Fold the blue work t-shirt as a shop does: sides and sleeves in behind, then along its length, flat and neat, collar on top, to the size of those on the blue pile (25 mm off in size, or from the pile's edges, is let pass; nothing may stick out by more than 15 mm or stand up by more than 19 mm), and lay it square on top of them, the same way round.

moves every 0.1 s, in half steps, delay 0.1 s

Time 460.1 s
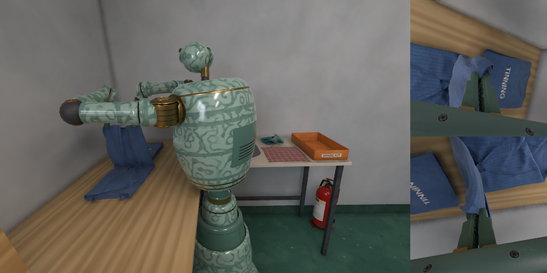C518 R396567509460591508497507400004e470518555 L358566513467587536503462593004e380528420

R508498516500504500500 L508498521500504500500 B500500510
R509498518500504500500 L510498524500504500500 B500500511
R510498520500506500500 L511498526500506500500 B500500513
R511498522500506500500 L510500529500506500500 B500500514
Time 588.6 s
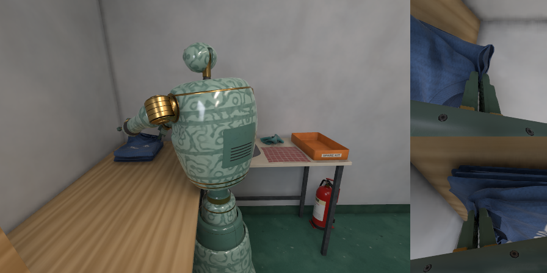C518 R400618608442574534497539408005e497554567 L357602605469550581501415553005e400562493

hold
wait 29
R501504502505498502510
R501508506508498503519
R501510515513498505500
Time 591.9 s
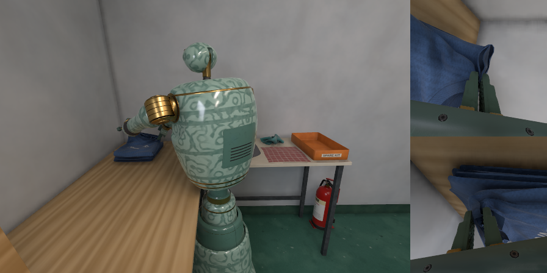C518 R400618608441573535497541409024e497554567 L357602605469550581501415553005e400562493

R502508521518498505500
R502508526520498504500
R501506529520498504497
R502504530521496505496
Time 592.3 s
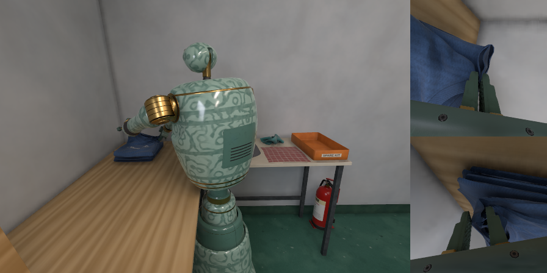C518 R400620613439567542497552414022e497556566 L357602605469550581501415553005e400562493

R502502530519496506494
R503500528519496506500
R503496521515494508500
R505484511509496505500
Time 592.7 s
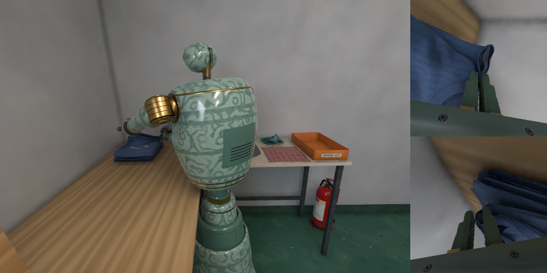C518 R400621619435558549498562422015e496559564 L357602605469550581501415553005e400562493

R512472501
R519458488497502499500e544464554
R527454478493502499500e550458556
R521470483e535472534
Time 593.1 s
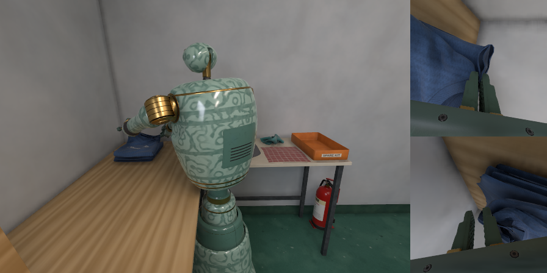C518 R403615618434557549497563423015e502556571 L357602605469550581501415553005e400562493

R509486491497500499500
hold
hold
hold
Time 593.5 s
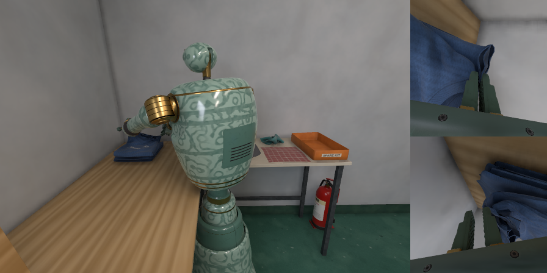C518 R405612617434558548498562421015e507552575 L357602605469550581501415553005e400562493

hold
hold
hold
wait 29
R509490496496502497503 L502498499500502500500
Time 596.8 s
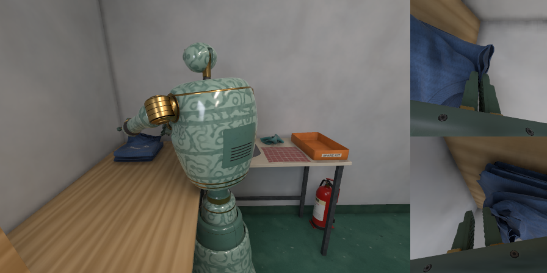C518 R405612617434558548498562421015e507552575 L357602605469550581501415553005e400562493

R518480491493502495500
R531464482489502492500 L501498497499502498500
R543456474484504490500 L501498497499502498500
R557446467478506486500 L501498497496504497500
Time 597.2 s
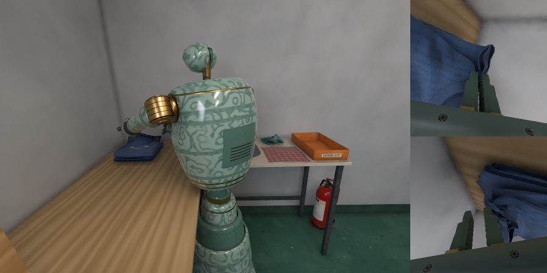C518 R410607614438564545499557418018e510548578 L357602605471551581501416554005e400562493

R570442461476506483503 L501498497496504497500
R580446458478500478500 L501496497496504497500
R583452457482492473500e558432523 L501498497
R588456457486488471500e555434517 L501498497497502499500
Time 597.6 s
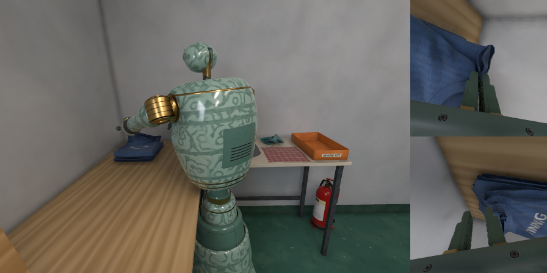C518 R424596607448577536503544410021e522536585 L357602605474554580502417556005e400560494

R593460454486488471500e555442513
R595464453486488471500e555448508 L501498497497502499500
R595468453486488471503
R594472456486488471500 L501498497499502498500
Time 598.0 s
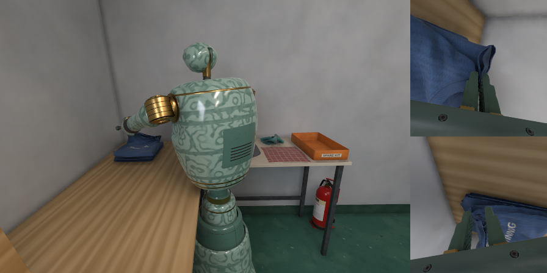C518 R443588598461589524519534408021e534524588 L358602604475555579502418558005e400559494

R592474457486488471500 L499498498499502498500
R591478458487484469500 L499498498
R590480460487480469503 L502498499497500499500
R586484462485478470500 L501500497497500499500
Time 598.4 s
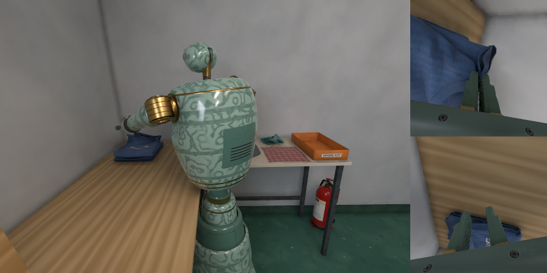C518 R462583589478597513534520408027e544516589 L358602604476556579502419558005e400559495

R584484463486476471500
R584486463487476469500 L501498497499502498500
R583488466487476469503 L501498497
R572490469487478473500
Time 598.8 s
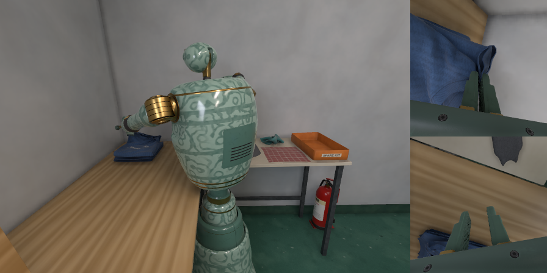C518 R479580581497600502551503414030e552512588 L358602604478558578502420560005e400558495

R559494475489482478500 L499500498
R543496483492488484500
R530498488495492489500
R515498495496496493500
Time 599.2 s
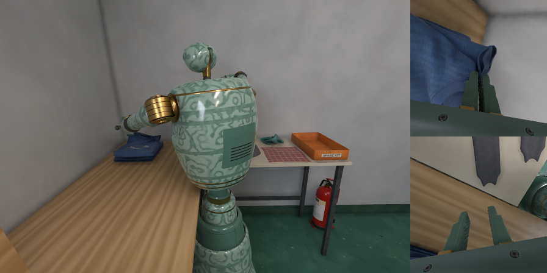C518 R490578577511599495560490421030e555510587 L357602604478558578501420560005e400558495

hold
hold
hold
L502498499500502500500
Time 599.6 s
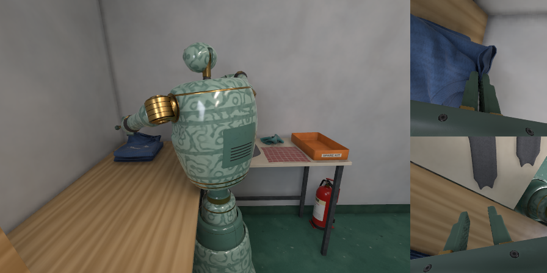C518 R491578577513599494561487422030e555510587 L357602604478558578501420560005e400558495

hold
L502498499500500500500
hold
L499498498
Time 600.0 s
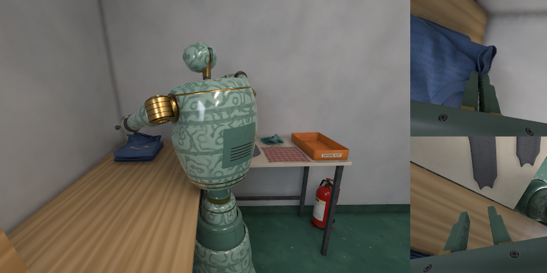C518 R491578577513599494561487422030e555510587 L358602604478558578502420560005e400558495

L499498498
hold
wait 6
L498498496
L497498495 B500500498
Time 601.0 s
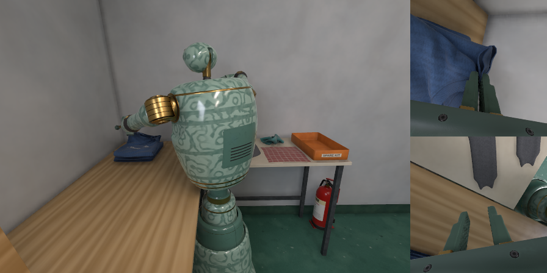C518 R491578577513599494561487422030e555510587 L357602604478558578502420560005e400558495

L494498492500498500500 B500500497
L492498488 B500500495
L491498487500498500500 B500500494
L487500482500498500500 B500500493
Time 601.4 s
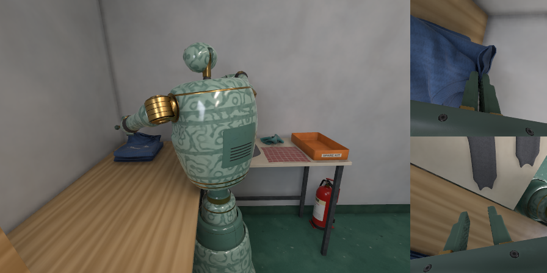C518 R493578577513599494560487421030e556510586 L357602603478558578502420560005e399558494

L483498479500496500500 B500500492
L482498478500496500500 B500500490
L479498475500496500500 B500500488
L477498471500494500500 B500500487
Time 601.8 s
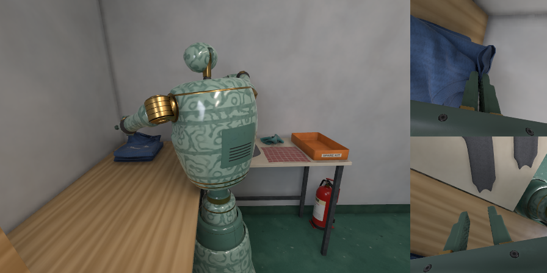C518 R495578577513599494558487420030e559510585 L357602603478559578502420560005e396559493

L473498469502494499500 B500500486
L472498465502494499500 B500500485
L471498463500494500500 B500500484
L468498462500494500500 B500500483
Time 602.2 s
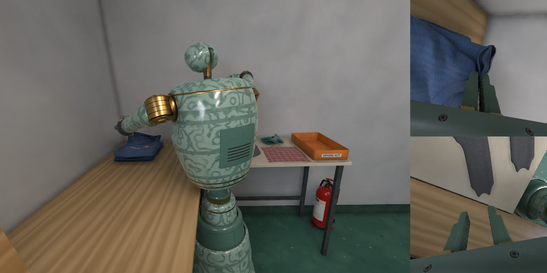C518 R500578578512599493555487417030e564510583 L357602603478558578502420560005e392561491

L467498460500492500500 B500500482
L465498457500492500500e472498461 B500500481
L462498454500492500500 B500500480
L461498452500492500500 B500500479
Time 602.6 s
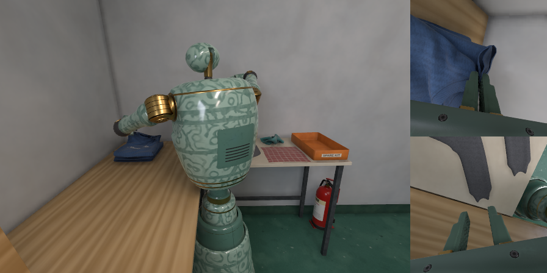C518 R506578578512599493550487414030e570510580 L357602603478559578501420560005e388562490

L461498452500492500500 B500500478
L460498451502492499500 B500500477
L456498448502490499500 B500500476
L456498446500490500500 B500500476
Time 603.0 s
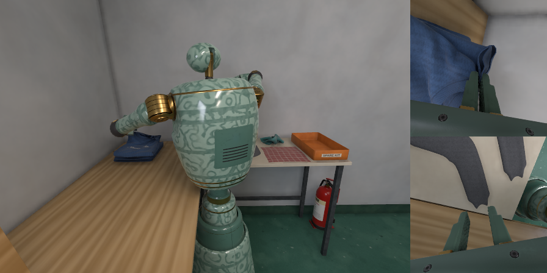C518 R514578578512599492545487411030e577510576 L357602603478558578501420560005e384562489

L456498446500490500500 B500500476
L455498444500490500500 B500500475
L453498445500490500500 B500500475
L452498443500490500500 B500500475
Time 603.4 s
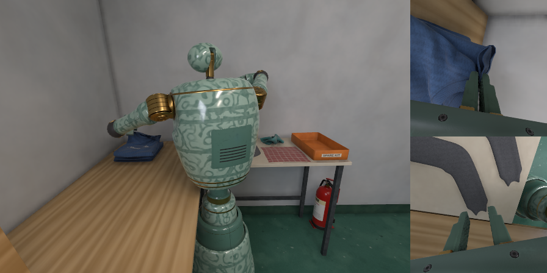C518 R522578577511599491538487408030e585510571 L357602603478559578501420560005e381562488

L452496443501490502500 B500500474
L454498443501490502500 B500500474
L454498443500490500500 B500500474
L452498443500490500500 B500500474
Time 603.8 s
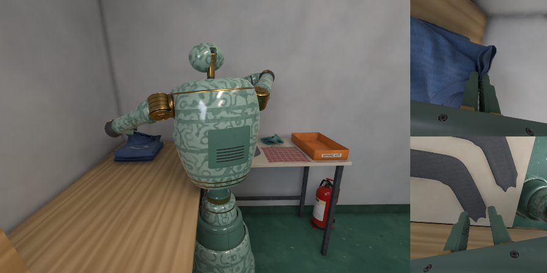C518 R530578576510599490531487406030e593510565 L357602603477558578502420560005e378562488

L452498443500490500500e479484452 B500500474
L452498443500490500500e479482452 B500500474
L452498443500490500500e481484453 B500500475
L455498444502490499500e482484455 B500500475
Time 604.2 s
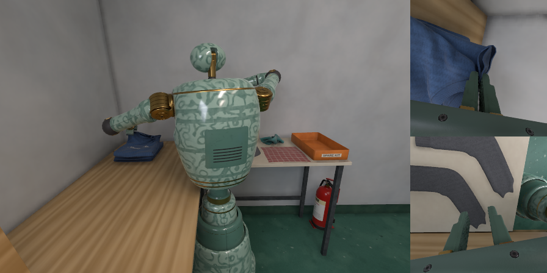C518 R539578574510599489524487404030e600510558 L357602603478559578502420560005e376559488

L456496446502490499500 B500500476
R501500497 L456498448500490500500 B500500476
L457498450500492500500 B500500476
L457498450500492500500 B500500477
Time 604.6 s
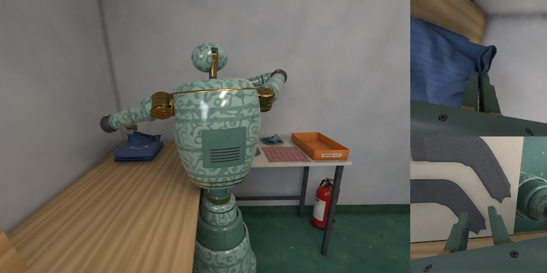C518 R546578571509599489517487402030e607510551 L357602603478558578501420560005e374555488

R500498500502500499500 L460498451500492500500 B500500478
L461498452500492500500 B500500479
L463498456500492500500 B500500479
L464498458501492502500 B500499480
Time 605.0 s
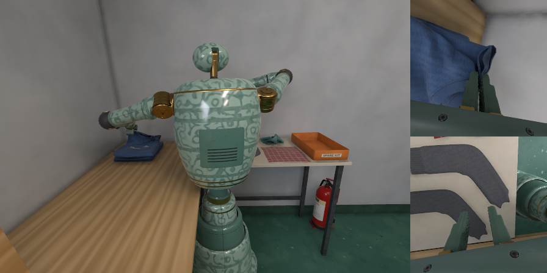C518 R553578569508599489511488401030e612510544 L357602603478559578501420560005e372551489

L464498460501492502500 B500499481
L468496462500492500500 B500500482
L469496464500494500500 B500501484
L472500467500494500500 B500500485
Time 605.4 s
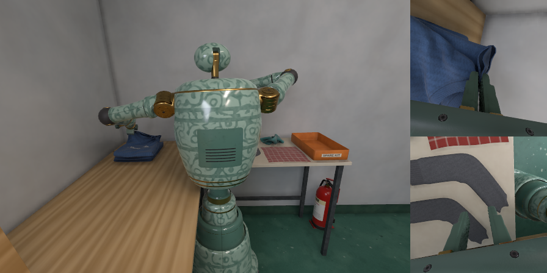C518 R559578566508599489505488401030e617510539 L357601603478558578501420560005e372546490

L473500469500494500500 B500500486
L477498471500494500500 B500500486
L479496475 B500500488
L480498478500496500500 B500500490
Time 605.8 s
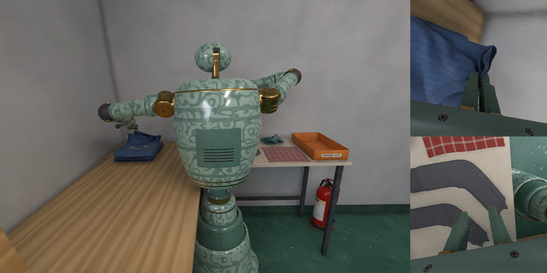C518 R563578564507599488501488401030e620510534 L357602603478559578501420560005e371541492

L483498479 B500500491
L487500482500496500500 B500500492
L488498486 B500500493
L490498489 B500500495
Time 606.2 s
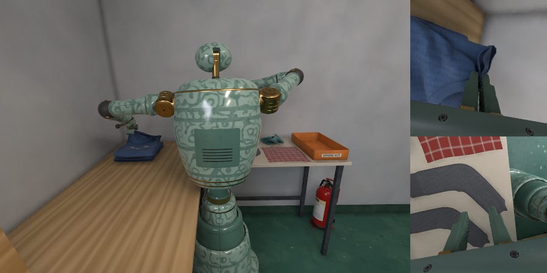C518 R565578563507599488499488401030e621510531 L357602603478559578501420560005e372538494

L494500492 B500500496
L496500496502498499500
hold
L499498498
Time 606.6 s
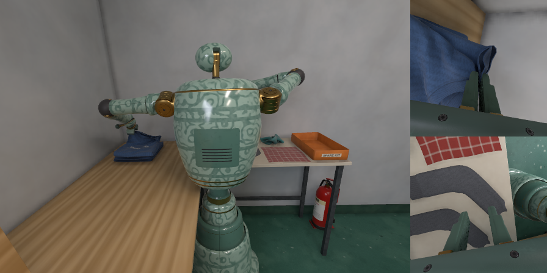C518 R566578562507599488498488401030e622510530 L357602603478558578501420560005e372536495

hold
hold
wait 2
L499500503498500501500
L497502508496500500500
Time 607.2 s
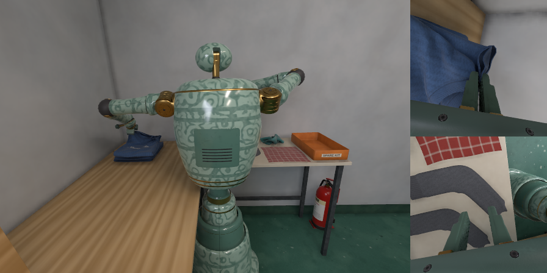C518 R566578562507599488498488401030e622510530 L357602603478558578501420560005e372536495

L494506514492498502500
L496510520489498501500
L494514523485498501500
L493516526483500502500
